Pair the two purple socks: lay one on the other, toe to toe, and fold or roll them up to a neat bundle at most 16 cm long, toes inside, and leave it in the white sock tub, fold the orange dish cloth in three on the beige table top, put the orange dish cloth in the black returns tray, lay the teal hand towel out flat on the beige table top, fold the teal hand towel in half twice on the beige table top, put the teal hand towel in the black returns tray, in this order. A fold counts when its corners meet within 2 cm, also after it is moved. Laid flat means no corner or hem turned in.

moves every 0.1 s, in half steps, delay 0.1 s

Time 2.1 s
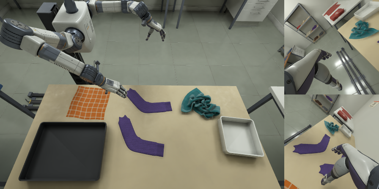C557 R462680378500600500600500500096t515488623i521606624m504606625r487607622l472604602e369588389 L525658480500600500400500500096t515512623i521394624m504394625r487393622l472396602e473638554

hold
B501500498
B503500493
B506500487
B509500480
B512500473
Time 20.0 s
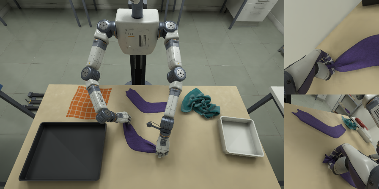C557 R470738357503600500592498538007t516542620i521562623m504566623r488566622l473568609e414685416 L530738306499600497519504598005t517457620i521438624m504436623r488435622l472434609e558675409

Rt500506498m500498500r500498500l500498500 Li500505499m500503500r500502500
Ri500494499m500497500r500498500l500498500 Lt500494498m500503500r500502500l500502500
R496508499t501507498m500497500r500497500l500498500 L500508500i500506499
Ri500494499m500497500l500498500 Lt500493498m500503500r500502500l500502500
Rt501508497i499493498l500498500
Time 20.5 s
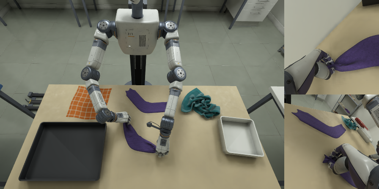C557 R470738357502600500592498538005t516542621i521561624m504563624r488561622l472563609e414684416 L530737306499600497519503598003t517457621i521439624m504439624r488440622l472438609e558675409

R498506501m500497499r500498500 L501506502504500499500t500492497i499507498m500503499r500502500l501502500
Rt500509497i500492498l500498500 Lt500491497m500504499
R497506499l500499500
Rm500497500 Ll500501500
Rt501510496m500496499r500499500l500499500 Li500508498m500504499r500501500
Ri499491497m500496499 L502506499i500509498l500501500
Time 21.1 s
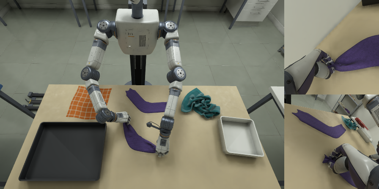C557 R470737357502600500592498538004t516542621i521561625m504562624r488559622l472561609e414684416 L530737306499600498519502598002t517456621i520439624m504440624r488442622l473440609e558674408

Rr500499500 Lt500491496
Lt500490496m500505499r500501500l500501500
R497492499 L503494501i500509497
R497468499 L503470501t501489496r500501500l500501500e527484499
R499448498e485476493 L502448499i500510497r500501500l500501500
R501438502r500499500 L500438500t500488495r500501500l500501500
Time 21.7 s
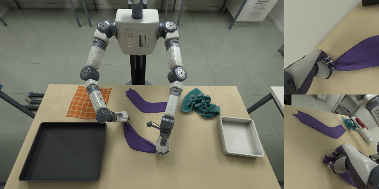C557 R470735357502600501592498538004t516542621i521561625m504562624r488558622l472560609e413684416 L530735306500600498519502598002t517457622i521440625m504441625r488443622l473442609e560673408

R501452502 L499452503m500505498r500501500
R500476500 L500476500l500501500
Lr500501500
hold
hold
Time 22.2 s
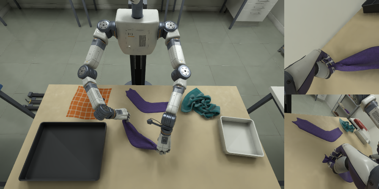C557 R470726357502600501592498538004t516542621i521561625m504562624r488558622l472560609e411680415 L530726306500600498519502598002t517457622i521440625m503441625r488445622l472443609e564669408

hold
R500500500
hold
R501498502500498500500 L501498504
R502484518500496500500 L506484523500498500500
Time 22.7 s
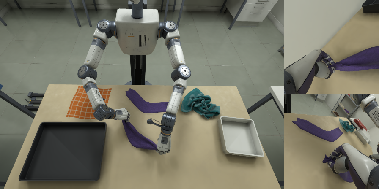C557 R470726357502600501592498538004t516542621i521561625m504562624r488558622l472560609e411680415 L530725306500600498519502598002t517457622i521440625m503441625r488445622l472443609e565669408

R507468538500496500500 L513470549500496500500
R511456556500494500500 L519456572500492500500
R512450564501492502500 L521448586500492500500
R510450566501490502500 L522448592503490501500e595488541
R509456567500488500500 L521456596503488501500e584484541
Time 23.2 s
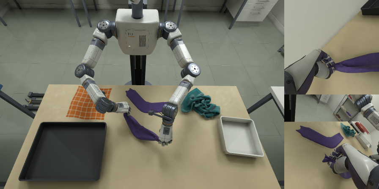C557 R472717367501600501590499543004t517542621i521561625m504562624r488558622l472560609e404680418 L533717320500600498515502599002t517457622i521440625m503441625r488445622l472443609e583670414

R504468566500486500500 L520468599502486499500e572492543
R501480563500484500500 L519480603502484499500e565500545
R500490561501482502500e477500512 L519490603504484501500e554502545
R498494560501482502500 L519494603504482501500m501505498e552500545
R500502561500484500500 L518502602503484501500e547498545
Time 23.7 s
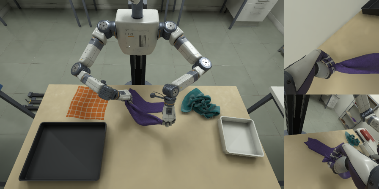C557 R473709386500600500583500556004t517542621i521561625m504561624r488558622l472560609e396680422 L539709349500600499500501600002t517457622i521440625m503441625r488445622l472443609e605669428

R503512564502486499500 L519510597502486499500e543502544
R512528564 L521528584
R519542561501496502500 L521542573502496499500
R520552559 L522554564
R522554556 L522556556
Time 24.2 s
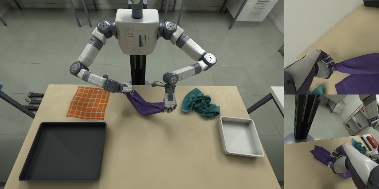C557 R475715401500600500578501562004t517542621i521561625m504561624r488557622l472560609e393685426 L544714370500600499492501600002t516457622i521440625m504441625r488445622l472443609e614670438

R518552547 L518552547503500501500
R515548537 L513546538
R511546532 L511546532
R510546528 L510548528t501487495
R509546526 L510548528
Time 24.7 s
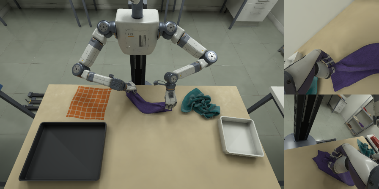C557 R479728412499600500578501563004t517542621i521561625m504561624r488557622l472560609e393692432 L548728382500600500492500600002t516457622i521440625m504441625r488445622l472443609e619673448

R509542525 L510542524
R506526517499500498500 L507526514i499511497
Lr500501500l500501500
Li499511496
Li499511496m500506498
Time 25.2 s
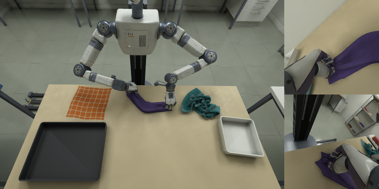C557 R481736417500600499578500563004t517542621i521561625m504561624r488557622l472560609e393696436 L550736386500600500492500600002t516457622i521440626m504441625r488446622l472444609e621675452

Lt501486494
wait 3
Lt501489496i500509497m500505498
Lt500491497i500508497m500504498
Lt500492497
Lt500497499i500505498m501502499r500498500l500498500
Rt500509496 Lt499507501i500500499m501498500r500493500l500493500
Rt499503499i500495499m500498500r500502500l500501500 Lt499511502i500498500m500496500r500492500l499492500
Rt498494502i500499500m500500501r500504500l500504500 Lt499511502i500497501l500494500
Rt498490503i500501501m500501501r500505500l500505500 Lt499506501r500497500
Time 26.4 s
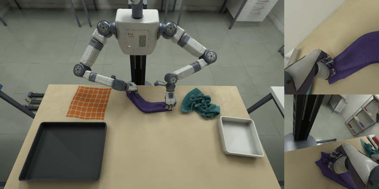C557 R481736417500600499578500562005t517540622i521560625m504561625r488559622l472561609e393696436 L550736386500600500492500600014t515467624i521439625m504438625r488439621l472437609e621675452

Rt498487503i500505501m500504501r500506500l500506500 Lt500504500i500496500m500497500r500496500l501496500
Rt499489501
Rt500495500
Rt500499500 Lm500499500
Rt500499500i500502500m500503500r500503500l500503500 Lt500503500i500497500m500497500r500497500l500497500
Li500498500
